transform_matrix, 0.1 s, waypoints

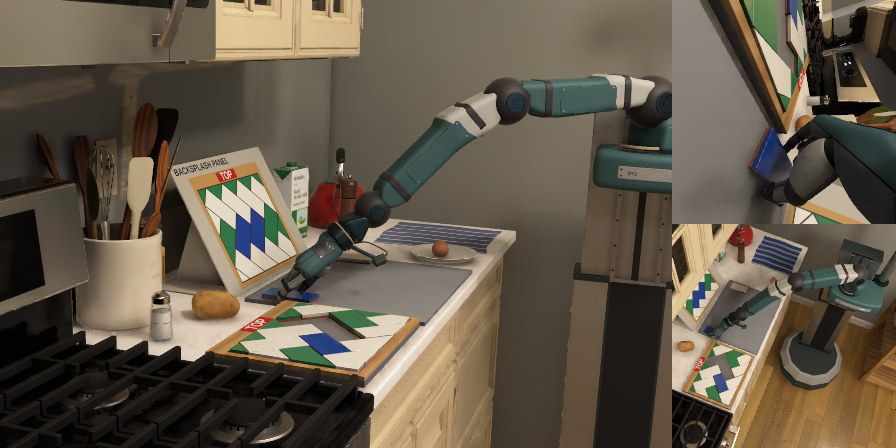R 454 -673 22, -20 -57 -79, 94 -33 0, 32, tips 15 16 124, 15 82 125, 6 43 72. Base. Camera 2169 -80 540, -94 -28 -20, -29 96 3
matrix: 0.260 0.944 -0.205 0.454 0.750 -0.331 -0.573 -0.673 -0.609 -0.005 -0.793 0.022; gripper: 0.032; thumb: 0.015 0.016 0.124; index: 0.015 0.082 0.125; middle: 0.006 0.043 0.072
base: 0.000 0.000 0.000

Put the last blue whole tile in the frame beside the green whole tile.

matrix: 0.263 0.944 -0.197 0.453 0.757 -0.329 -0.564 -0.673 -0.598 -0.001 -0.802 0.038; gripper: 0.017; thumb: 0.016 0.026 0.123; index: 0.016 0.070 0.124; middle: 0.006 0.043 0.067
